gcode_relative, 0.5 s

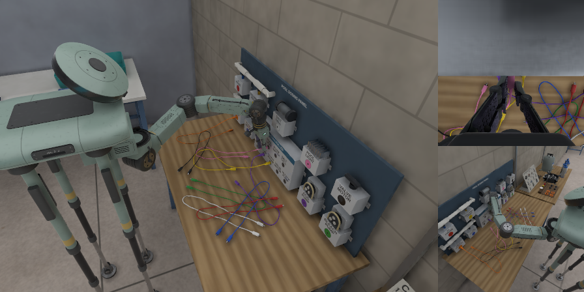R 842 -18 147, 21 0 -98, -1 -100 0, 13. Base. Camera 225 -991 1072, 28 72 -63, 93 -36 0

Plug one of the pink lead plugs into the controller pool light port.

G91 G1 X15.0 Y-0.8 Z0.3 A0.0 B0.0 C0.0 S0.0
M100 (base) -0.3 0.0 0.0
